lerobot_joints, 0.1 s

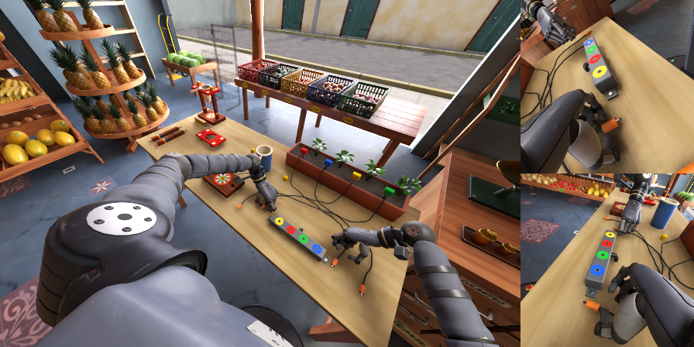R joints 35 20 -41 76 80 -85 -41, 453 -56 850, -44 7 -89, 17 99 0, 16, tips 17 25 106, 17 69 108, 6 44 75, -10 40 66, -21 39 60. L joints 50 49 -76 66 -66 68 92, 472 290 795, -17 1 -99, 3 100 0, 15, tips 17 -26 106, 17 -68 107, 6 -43 74, -10 -40 67, -21 -39 60. Torso joints 766. Base. Camera 114 47 1478, 55 41 -72, 60 -80 0
{"right_j1.pos": 35.1, "right_j2.pos": 19.8, "right_j3.pos": -41.0, "right_j4.pos": 75.6, "right_j5.pos": 79.7, "right_j6.pos": -85.4, "right_j7.pos": -40.7, "right_grip.pos": 17, "right_thumb_x.pos": 17.2, "right_thumb_y.pos": 25.0, "right_thumb_z.pos": 106.3, "right_index_x.pos": 17.2, "right_index_y.pos": 68.7, "right_index_z.pos": 107.6, "right_middle_x.pos": 6.5, "right_middle_y.pos": 43.6, "right_middle_z.pos": 74.5, "right_ring_x.pos": -10.0, "right_ring_y.pos": 40.1, "right_ring_z.pos": 66.2, "right_little_x.pos": -21.2, "right_little_y.pos": 38.9, "right_little_z.pos": 59.5, "left_j1.pos": 50.3, "left_j2.pos": 48.7, "left_j3.pos": -75.8, "left_j4.pos": 66.0, "left_j5.pos": -66.1, "left_j6.pos": 68.2, "left_j7.pos": 92.4, "left_grip.pos": 16, "left_thumb_x.pos": 17.0, "left_thumb_y.pos": -25.6, "left_thumb_z.pos": 105.7, "left_index_x.pos": 17.3, "left_index_y.pos": -68.5, "left_index_z.pos": 107.2, "left_middle_x.pos": 6.2, "left_middle_y.pos": -43.5, "left_middle_z.pos": 74.4, "left_ring_x.pos": -9.8, "left_ring_y.pos": -40.1, "left_ring_z.pos": 66.6, "left_little_x.pos": -21.0, "left_little_y.pos": -39.1, "left_little_z.pos": 59.7, "t1.pos": 766.0, "forward.pos": 0.0, "left.pos": 0.0, "turn_left.pos": 0.0}

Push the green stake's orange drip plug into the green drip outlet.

{"right_j1.pos": 35.2, "right_j2.pos": 19.7, "right_j3.pos": -41.0, "right_j4.pos": 75.4, "right_j5.pos": 79.7, "right_j6.pos": -85.4, "right_j7.pos": -40.8, "right_grip.pos": 17, "right_thumb_x.pos": 16.7, "right_thumb_y.pos": 24.6, "right_thumb_z.pos": 106.8, "right_index_x.pos": 17.1, "right_index_y.pos": 68.9, "right_index_z.pos": 107.7, "right_middle_x.pos": 6.5, "right_middle_y.pos": 43.6, "right_middle_z.pos": 74.6, "right_ring_x.pos": -10.1, "right_ring_y.pos": 40.2, "right_ring_z.pos": 65.5, "right_little_x.pos": -20.9, "right_little_y.pos": 38.9, "right_little_z.pos": 59.4, "left_j1.pos": 50.4, "left_j2.pos": 47.9, "left_j3.pos": -76.0, "left_j4.pos": 64.7, "left_j5.pos": -66.0, "left_j6.pos": 69.0, "left_j7.pos": 92.1, "left_grip.pos": 11, "left_thumb_x.pos": 17.0, "left_thumb_y.pos": -29.1, "left_thumb_z.pos": 106.7, "left_index_x.pos": 17.3, "left_index_y.pos": -64.5, "left_index_z.pos": 108.2, "left_middle_x.pos": 6.1, "left_middle_y.pos": -43.5, "left_middle_z.pos": 73.8, "left_ring_x.pos": -9.9, "left_ring_y.pos": -39.4, "left_ring_z.pos": 66.2, "left_little_x.pos": -20.7, "left_little_y.pos": -39.0, "left_little_z.pos": 59.6, "t1.pos": 765.7, "forward.pos": 0.0, "left.pos": 0.0, "turn_left.pos": 0.0}
